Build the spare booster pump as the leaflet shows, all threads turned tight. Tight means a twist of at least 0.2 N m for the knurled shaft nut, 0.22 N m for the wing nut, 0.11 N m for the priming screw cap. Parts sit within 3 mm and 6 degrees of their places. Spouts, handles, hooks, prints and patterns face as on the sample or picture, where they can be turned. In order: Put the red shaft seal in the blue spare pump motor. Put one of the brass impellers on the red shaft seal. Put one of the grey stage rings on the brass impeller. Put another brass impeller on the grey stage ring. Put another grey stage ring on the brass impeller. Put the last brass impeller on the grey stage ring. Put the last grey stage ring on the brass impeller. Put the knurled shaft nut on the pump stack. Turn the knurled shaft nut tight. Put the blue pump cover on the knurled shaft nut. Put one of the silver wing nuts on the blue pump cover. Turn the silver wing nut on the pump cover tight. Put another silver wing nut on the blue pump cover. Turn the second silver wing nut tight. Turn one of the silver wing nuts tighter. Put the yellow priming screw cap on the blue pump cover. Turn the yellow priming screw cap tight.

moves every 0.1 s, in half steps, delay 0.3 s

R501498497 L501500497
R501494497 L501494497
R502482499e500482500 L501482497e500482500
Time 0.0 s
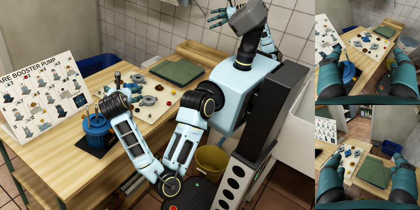C538 R581617592416548526527496596112t519434631i519566631m481566631r481434631e663654555 L476642448503543590600492500112t519566631i519434631m481434631r481566631e518676374

R502464499e500466500 L502464499e500464500
R502446499e500448500 L502448499e498450501
R501436497e501438504 L502436499e493442498
R501438497e501440504 L501438497e493442498
R501446497e500448500 L501446497e497448499
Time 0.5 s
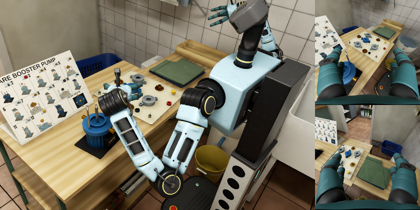C538 R581611593416548526527496596112t519434631i519566631m481566631r481434631e663648556 L476637448503543590600492500112t519566631i519434631m481434631r481566631e518671374

R501450497e500452500 L502450499e501452502
R502450499e500452500 L502450499e501452502
R502456499e499456498 L502456499e505454502
R502470499e498470494 L501470497e511464502
hold
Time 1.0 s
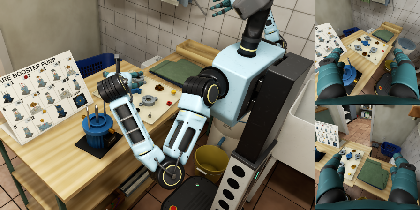C538 R581599592416548526527496596112t519434631i519566631m481566631r481434631e664636556 L476624448503543590600492500112t519566631i519434631m481434631r481566631e517659374

hold
R501498497
hold
hold
B501501503
B502505511
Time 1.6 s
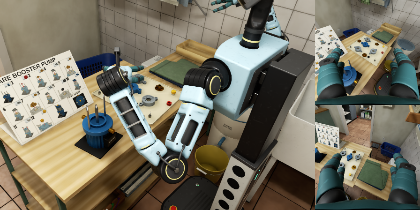C538 R581595592416548526527496596112t519434631i519566631m481566631r481434631e663632555 L476621448503543590600492500112t519566631i519434631m481434631r481566631e518655374

B504510523
B507515535
B509520546
B510524556
B511527564
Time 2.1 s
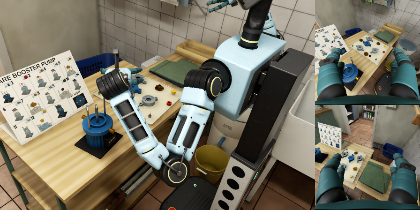C538 R568595590414547520521497598112t519434631i519566631m481566631r481434631e652632558 L473620439497543590600492507112t519566631i519434631m481434631r481566631e519655368

B512530569
B513532573
B513533576
B513533576
B513532573
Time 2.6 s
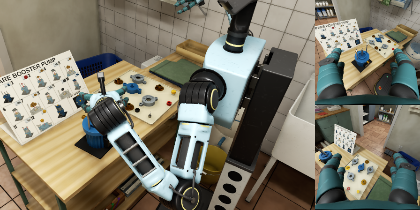C538 R520595571412548499496496600112t519434631i519566631m481566631r481434631e609632561 L464621401475543587595492531112t519566631i519434631m481434631r481566631e527655344

B513530569
B511527564
B510524556
B508520547
B507515536
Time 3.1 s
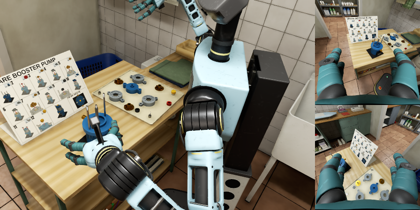C538 R473595537416548475469496595112t519434631i519566631m481566631r481434631e563632552 L466621358453543577583492555112t519566631i519434631m481434631r481566631e543655321

B505510525
B503505512
hold
hold
hold
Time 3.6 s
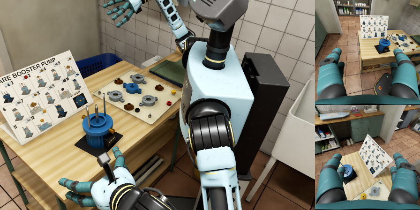C538 R456595517420548465458496591112t519434631i519566631m481566631r481434631e543632544 L471621339444543571575492565112t519566631i519434631m481434631r481566631e552655312

hold
hold
hold
R498496499503500503500
R488488498512500508500
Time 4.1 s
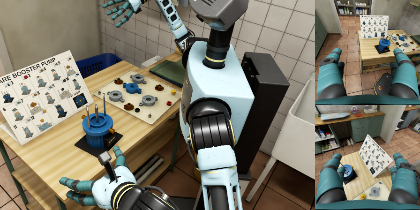C538 R456595519419548465458496591112t519434631i519566631m481566631r481434631e543632544 L471621340444543571576492565112t519566631i519434631m481434631r481566631e551655312

R473478497524500517500e492480506
R458464494540500525500e484468509
R445450489556500534500e479458512
R437434486573500545500e483444513
R433418485590500553500e489432513
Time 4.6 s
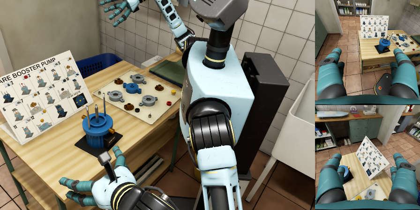C538 R452592518416545471459481589112t519434631i519566631m481566631r481434631e542629545 L471621340444543571576492565112t519566631i519434631m481434631r481566631e551655312

R439402481608500561500e494424511
R447392475627500566500e503418510
R462384470646500568500e518414502
R479386463663502568500e530410500
R498398459677502564500e547416493
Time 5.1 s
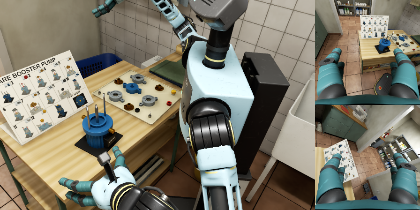C538 R437573515402520495480416550112t519434631i519566631m481566631r481434631e540612548 L471621340444543571575492565112t519566631i519434631m481434631r481566631e551655312

R516420459689506560500e566424487
R536446458706508560500e588432480
R558474448722506561500e595452476
R575512444736502560500
R581560450739498556500
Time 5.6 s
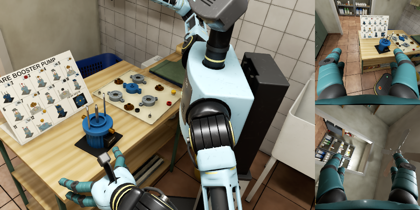C538 R436551507404475492523437426112t519434631i519566631m481566631r481434631e551593546 L471621340444543571576492565112t519566631i519434631m481434631r481566631e551655312

R579614475735492549500e581520480
R576660514726488537500e578532478
R575692558715482522500e572538476
R580706598697476506500e565550478
R587706626678472488500e559552478
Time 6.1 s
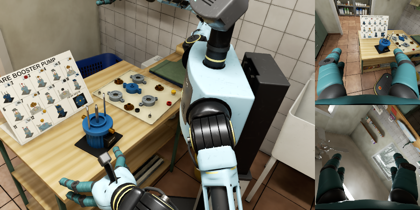C538 R453567498414495449517591463112t519434631i519566631m481566631r481434631e571593541 L471621340444543571576492565112t519566631i519434631m481434631r481566631e551655312

R597694640655470474500e548554479
R605674641633468464500e539554480
R609652631611468456500e529556483 Le500500500
R606626614589470453500e518550485
R597602593567474454500e515546488
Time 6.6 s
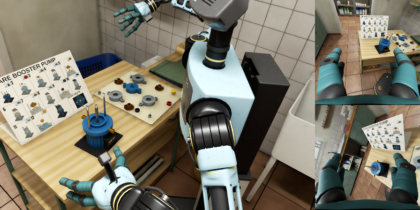C538 R472612524427561470513556582112t519434631i519566631m481566631r481434631e584605536 L471621340444543571576492565112t519566631i519434631m481434631r481566631e551655312

R582580573551478458500e510538491
R564558552535484466500e506528494
R546536533523488476500e504518495
R524518517512494485500e500508500
hold
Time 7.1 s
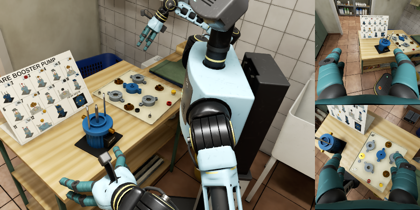C538 R493636545454589497503505600112t519434631i519566631m481566631r481434631e588616532 L471621340444543571576492565112t519566631i519434631m481434631r481566631e551655312

R502500501
R500498500
hold
hold
hold
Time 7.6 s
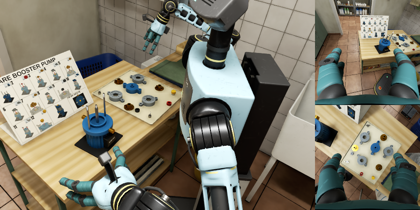C538 R497638547460591500500500600112t519434631i519566631m481566631r481434631e588617532 L471621340444543571576492565112t519566631i519434631m481434631r481566631e551655312

R524510515500538500500t500506500i500494500m500494500r500506500
R548522532500576500500t500512500i500488500m500488500r500512500e546502459
R566530542502602501500t500512500i500488500m500488500r500512500e554502449
R568532541501610503500t500511500i500489500m500489500r500511500e544494452
R566534536502612501500t500511500i500489500m500489500r500511500e534488463
R563538533500612500500t500511500i500489500m500489500r500511500e521486476
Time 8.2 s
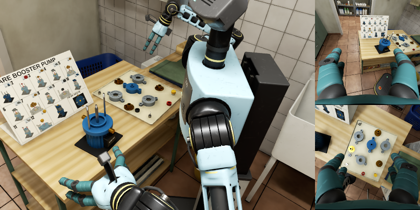C538 R503642552462591514536500593095t519445631i519556632m481556631r481444632e594617527 L471621340444543571576492565112t519566631i519434631m481434631r481566631e551655312

R558542527500612500500t500511500i500489500m500489500r500511500e512484489
R556546522500612500500t500511500i500489500m500489500r500511500e501482503
R552550514502612501500t500511500i500489500m500489500r500511500e488484515
R548552508503612499500t500512500i500489500m500489500r500511500e477488528
R543556498501612498500t500505500i500488500m500488500r500512500e470484536
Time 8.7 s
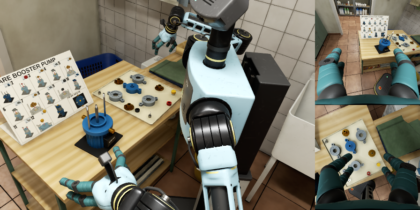C538 R518650560486591538594501533062t519462631i519540632m481540632r481460632e599614522 L471621340444543571576492565112t519566631i519434631m481434631r481566631e551655312

R540562489501612498500t500506500i500495500m500495500r500505500e465458541 Le502498501
R535570474501612498500i500494499m500494499r500506499e459444545
R531578460501612498500t500507498i500492498m500492498r500508498e447452547
R523584440500612500500t500501499i500498499m500498499r500502499
R517592428500612500500t500499500i500499500m500499500r500501500
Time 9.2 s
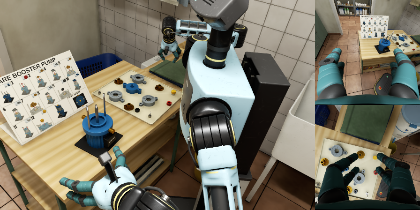C538 R528664559520591536587501450038t519474632i519528631m481528631r481472631e593608529 L471621340444543571576492565112t519566631i519434631m481434631r481566631e551655312

R514596418500610500500i500501501m500501501r500499501e456526533
R514598418500608500500e465530526
R513598422498600499500e473530518 Le496502499
R511596432498588499500e474526514
R508582452500562500500
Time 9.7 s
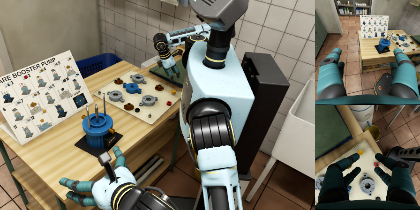C538 R533684543541591509520501402034t519475631i519525631m481525631r481475631e582608537 L471621340444543571576492565112t519566631i519434631m481434631r481566631e551655312

R506562472499536502500
R502536488499516502500
R501516496
hold
hold
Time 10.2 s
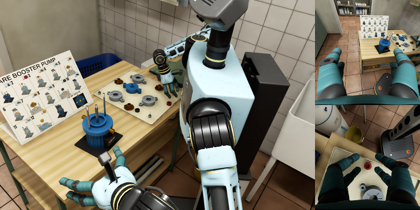C538 R535701532541591490476500403034t519475631i519525631m481525631r481475631e577612540 L471621340444543571576492565112t519566631i519434631m481434631r481566631e551655312

hold
R497522501499500496500
R495542502497500490500e437496529
R492554504496500486500e418496535
R494550504498500489500e420494529
R497542503498500493500e436496520
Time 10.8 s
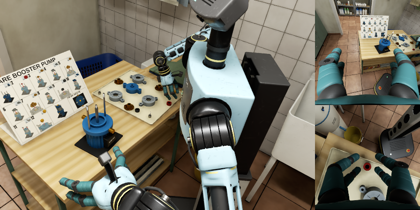C538 R535705532543589489476500403034t519475631i519525631m481525631r481475631e572612542 L472621340444543571576492565112t519566631i519434631m481434631r481566631e551655312

R500532500
hold
hold
hold
R500500500
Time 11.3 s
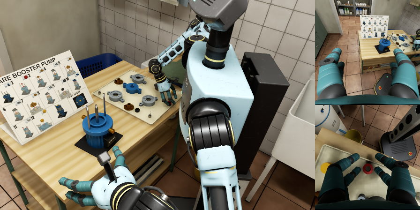C538 R534714533549587488476500403034t519475631i519525631m481525631r481475631e559611547 L471621340444543571576492565112t519566631i519434631m481434631r481566631e551655312

hold
Rt500505500i500494500m500494500r500506500
R501502498
Rt500505500i500494500m500494500r500506500
Rt500505500i500494500m500497500r500501500
Rt500505500i500494500m500499500
Rt500505500i500494500
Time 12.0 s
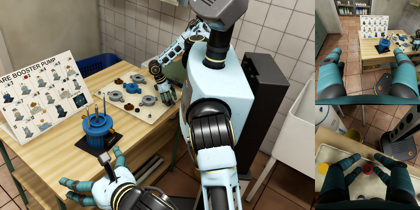C538 R534714533548587488476500403025t519479631i519520631m481521631r481479632e559611547 L471621340444543571576492565112t519566631i519434631m481434631r481566631e551655312

Rt500505500i500494500
Rt500505500i500494500
Rt500505500i500494500m500500499
Rt500505500i500494500
Rt500505500i500495500
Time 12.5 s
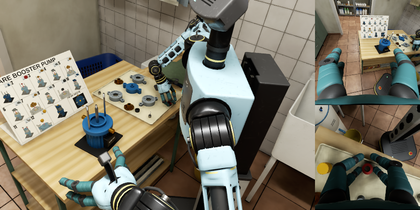C538 R534714533548587488476500403007t519488631i519511631m481521632r481479632e559611547 L471621340444543571576492565112t519566631i519434631m481434631r481566631e551655312

Rt500505500
Rt500503498i500494497m500493498r500508498
Rt500504497i500490495m500490497r500511496
R500496500t500501498i500495497m500495499r500506498e497496501
R502474501e513486500
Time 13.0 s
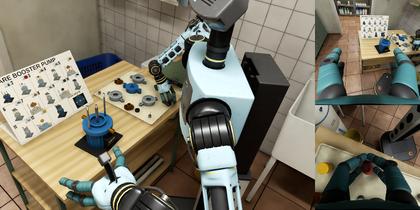C538 R534714533548587488476500403000t519493631i519506632m481521631r481480631e559611547 L471621340444543571576492565112t519566631i519434631m481434631r481566631e551655312

R499448497500498500500m500495499
R482420485500484500500
R461404472500466500500
R441400456500448500500
R427404447501436498500
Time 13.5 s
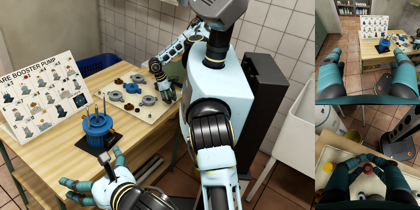C538 R533707532548587489478500402000t519492630i519505631m481521631r481481631e563608546 L471621340444543571576492565112t519566631i519434631m481434631r481566631e551655312

R419410442501428498500
R415412440501424498500
R414414438501424498500
R415418434500422500500
R416422432500422500500
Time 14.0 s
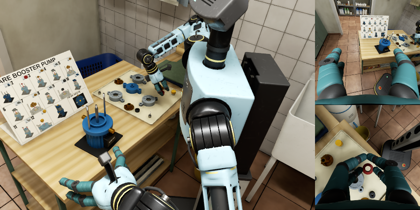C538 R517686522548587513525500403000t519492630i519505631m481521631r481481631e553609548 L471621340444543571576492565112t519566631i519434631m481434631r481566631e551655312

R418426431500422500500e373496483
R421432428501422498500e371488474
R424438427500422500500e377480465
R427446425500420500500e387464454
R429450424500422500500e397446449
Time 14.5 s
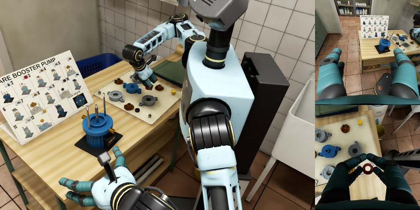C538 R498669507533587538575500434000t519492630i519505631m481521631r481481631e526610546 L471621340444543571575492565112t519566631i519434631m481434631r481566631e551654312

R434456424500422500500e409426440
R434460422500422500500t500501500e421418434
R437466421500422500500i500497499e436410429
R437472419500422500500e448422431
R439476419500422500500t500502499i500497498e458444439
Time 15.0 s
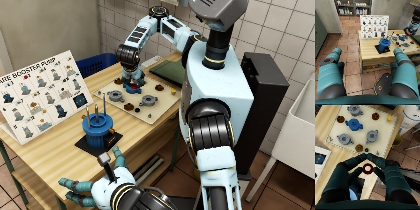C538 R481658490506586550599500489000t519492630i519505631m481521631r481481631e503598534 L471621340444543571575492565112t519566631i519434631m481434631r481566631e551655312

R442482418497422501500e465468448
R443486416497422501500e470482453
R443492414497422501500e472490458
R445496415497422501500e477494464
R448500418498426499500
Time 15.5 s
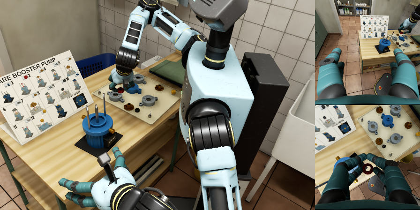C538 R466653472477586545588499547000t519492630i519505630m481521631r481481631e493586520 L471621340444543571576492565112t519566631i519434631m481434631r481566631e551655312

R459502430498438499500
R470502447497452501500
R483500471497472501500
hold
R500500500497496501500
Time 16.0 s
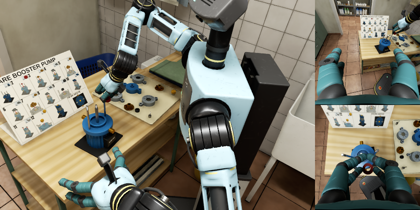C538 R455653454458586528554498584000t519492630i519505630m481521631r481481631e488585512 L471621340444543571576492565112t519566631i519434631m481434631r481566631e551655312

hold
hold
hold
hold
hold
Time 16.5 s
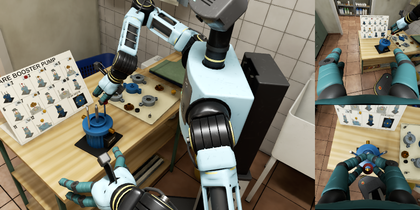C538 R454653453456586525548500587000t519492630i519505630m481521631r481481631e488586512 L471621340444543571576492565112t519566631i519434631m481434631r481566631e551655312

R503498503
hold
Rt500502500i500496499
hold
R503500503
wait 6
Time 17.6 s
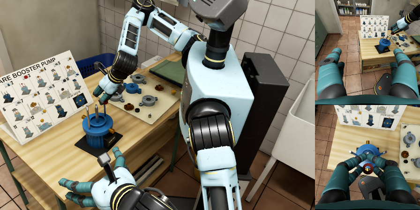C538 R454653453456586525548500587000t519492631i519505631m481521631r481481631e489586513 L471621340444543571576492565112t519566631i519434631m481434631r481566631e551655312

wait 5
R488508511
R472518520
R458528528
R455532531
R464536525
R475538517
R488534509
R496528505
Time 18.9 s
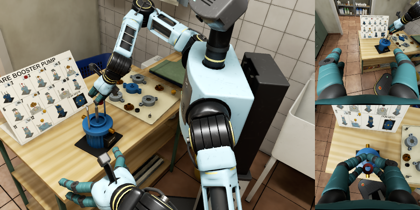C538 R446659458456587525549499587000t519492631i519505631m481521631r481481631e489590515 L471621340444543571576492565112t519566631i519434631m481434631r481566631e551655312

R501522503
R504518501
R504512501
hold
hold
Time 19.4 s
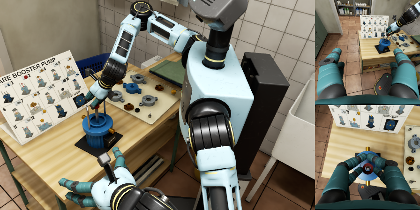C538 R444665459456586525549500587000t519492631i519505631m481521631r481481631e488593515 L471621340444543571576492565112t519566631i519434631m481434631r481566631e551655312

R501500503
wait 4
Rm500509500r500490500
Rm500510500
Rm500510499r500490499
Rm500504500r500495500
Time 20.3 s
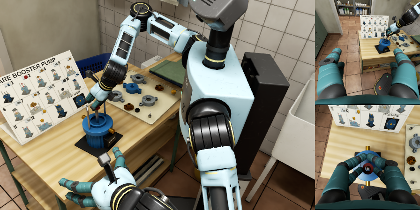C538 R444666459456586525548500587000t519492631i519505631m481521631r481480631e488593515 L471621340444543571576492565112t519566631i519434631m481434631r481566631e551655312

Rm500499500r500500501
hold
Rm500497500r500502500
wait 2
R501492503
R501486503
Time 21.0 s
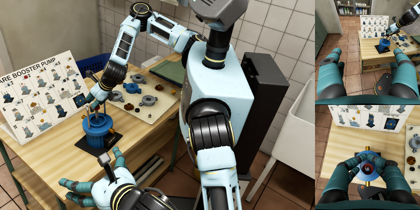C538 R444666459456586525548500587000t519492631i519505631m481527631r481473631e488593515 L471621340444543571576492565112t519566631i519434631m481434631r481566631e551655312

R501484504
R501484504
hold
R501494503
hold
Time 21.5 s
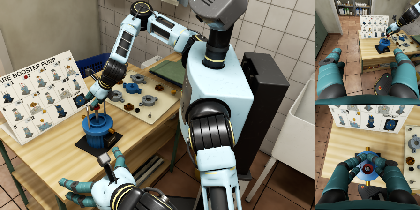C538 R444664459456586525548500587000t519492631i519505631m481527631r481473631e488592515 L471621340444543571576492565112t519566631i519434631m481434631r481566631e551655312

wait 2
Rm500492501r500508501
hold
Rm500491501r500509501
Rm500491499r500510499
Rm500493499
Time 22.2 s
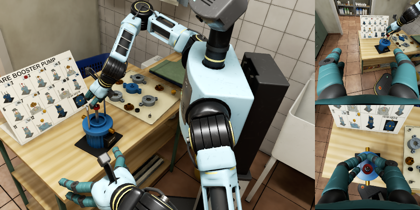C538 R444663459456586525548500587000t519492631i519505631m481522632r481478632e488592516 L471621340444543571576492565112t519566631i519434631m481434631r481566631e551655312

hold
Rr500502500
hold
Rr500502500
Rr500501500
hold
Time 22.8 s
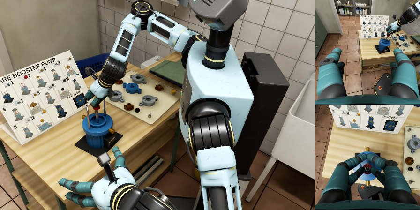C538 R444663459456586525548500587000t519492631i519505631m481513631r481487631e488592516 L471621340444543571576492565112t519566631i519434631m481434631r481566631e551655312

Rm500499500r500502499
hold
R501500503
R501508503m500498500r500503499
R501516503m500497500
R501524503m500496500r500503499
R501532504
R499542504m500494499e493512495
R499548504m500494498r500503500
R499552502m500493497
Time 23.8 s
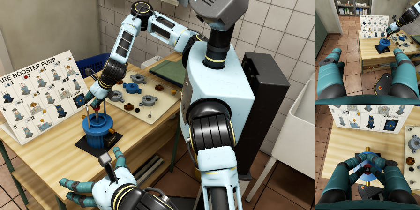C538 R444666459456586525549500587000t519492631i519505631m481513632r481488631e488593515 L471621340444543571576492565112t519566631i519434631m481434631r481566631e551655312

R501552503m500493496r500503501
R501552503
R501552503
R501552503
R501548503
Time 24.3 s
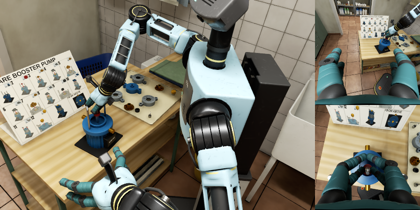C538 R444674459456586525549500587000t519492631i519505631m481513630r481487632e486597514 L471621340444543571576492565112t519566631i519434631m481434631r481566631e551655312

R501544503
R499538502
R499534502
R499530502
hold
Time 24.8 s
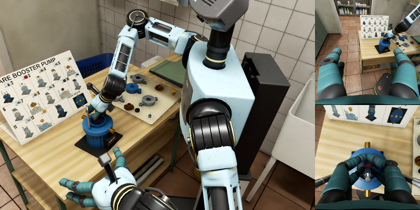C538 R443682459456586525548500587000t519492631i519505631m481513630r481487632e485601512 L471621340444543571576492565112t519566631i519434631m481434631r481566631e551655312

Rm500499501r500500499
R501518504m500497502r500499499
Rm500493501r500498499
hold
R499512502i500497499m500495501
